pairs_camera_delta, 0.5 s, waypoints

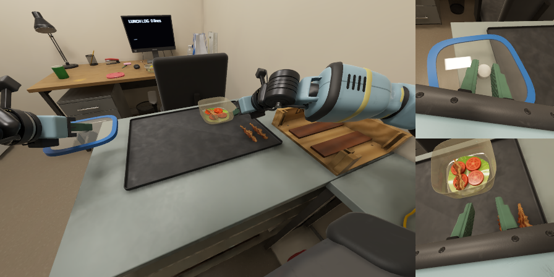R 130 -106 543, -25 7 97, 94 -23 26, 38. L -368 -34 405, 2 -8 100, 100 1 -2, 22. Base. Head -22 41. Camera 372, 0 -75 -66

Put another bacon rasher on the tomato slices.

R: position x=+45 y=+40 z=-26 rotation rx=+0.8 ry=-0.2 rz=+0.0 | L: position x=+0 y=+0 z=+0 grip=-8 | base forward=+0 left=+0 turn_left=+0.0
